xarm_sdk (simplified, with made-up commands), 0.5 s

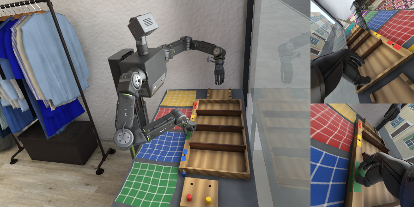R 336 -133 50, 0 0 -100, 27 96 0, 16, tips 13 24 104, 20 53 105, 5 53 104, -9 36 48, -18 35 44. L 413 309 171, 0 0 -100, -17 99 0, 39, tips 12 -14 104, 18 -65 105, 3 -65 105, -10 -66 102, -23 -67 92. Base. Camera 692 -1072 844, -43 75 -49, 90 42 -15
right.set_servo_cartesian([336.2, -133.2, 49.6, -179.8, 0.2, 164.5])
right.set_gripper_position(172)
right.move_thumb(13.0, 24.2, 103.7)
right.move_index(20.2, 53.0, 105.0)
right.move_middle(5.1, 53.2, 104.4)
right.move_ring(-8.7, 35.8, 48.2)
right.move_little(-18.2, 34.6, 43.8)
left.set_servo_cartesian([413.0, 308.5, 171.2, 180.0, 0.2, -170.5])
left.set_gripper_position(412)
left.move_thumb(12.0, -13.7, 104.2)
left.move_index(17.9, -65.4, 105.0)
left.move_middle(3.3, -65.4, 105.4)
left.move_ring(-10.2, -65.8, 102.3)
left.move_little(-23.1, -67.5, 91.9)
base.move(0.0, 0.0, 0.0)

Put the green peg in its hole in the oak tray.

right.set_servo_cartesian([336.7, -133.7, 54.2, -179.9, 0.2, 164.5])
right.set_gripper_position(14)
right.move_thumb(13.3, 29.5, 102.3)
right.move_index(19.1, 49.6, 104.3)
right.move_middle(5.1, 50.8, 103.6)
right.move_ring(-8.8, 36.0, 47.9)
right.move_little(-17.7, 33.8, 44.4)
left.set_servo_cartesian([413.0, 308.5, 171.3, 179.9, 0.2, -170.5])
left.set_gripper_position(410)
left.move_thumb(12.1, -13.5, 104.2)
left.move_index(17.9, -65.6, 105.0)
left.move_middle(3.4, -64.9, 105.3)
left.move_ring(-10.1, -65.3, 102.3)
left.move_little(-23.2, -67.6, 91.9)
